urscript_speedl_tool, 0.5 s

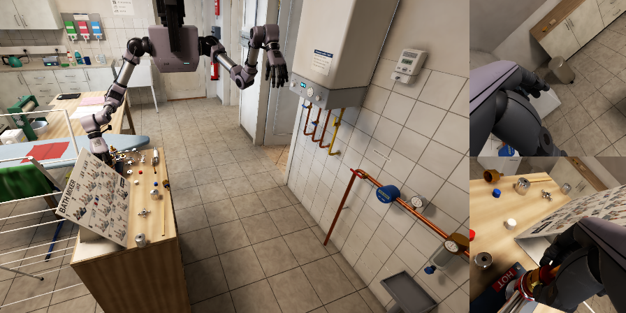R -668 720 976, 0 100 0, 57 0 -82, 24, tips 15 28 124, 22 68 125, 5 67 125, -11 40 63, -27 38 57. L 184 301 1088, 0 100 0, -25 0 97, 96, tips 15 12 123, 26 -105 124, 5 -106 125, -16 -106 122, -40 -102 103. Base. Camera 831, 1 57 82, 100 -3 0

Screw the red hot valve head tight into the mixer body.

speedl(in_tool([-0.002, 0.004, 0.001, 0.00, 0.01, 1.48]), a=5) # right
rq_move(231) # right
set_thumb([0.001, 0.009, -0.002]) # right
set_index([0.000, -0.005, -0.001]) # right
set_middle([0.000, -0.005, 0.000]) # right
set_ring([0.000, 0.001, -0.008]) # right
set_little([0.000, 0.001, -0.005]) # right
speedl(in_tool([0.000, 0.000, 0.000, 0.00, 0.00, 0.00]), a=5) # left
rq_move(0) # left
set_thumb([0.000, 0.000, 0.000]) # left
set_index([0.000, 0.000, 0.000]) # left
set_middle([0.000, 0.000, 0.000]) # left
set_ring([0.000, 0.000, 0.000]) # left
set_little([0.000, 0.000, 0.000]) # left
set_base([0.000, 0.000, 0.000])
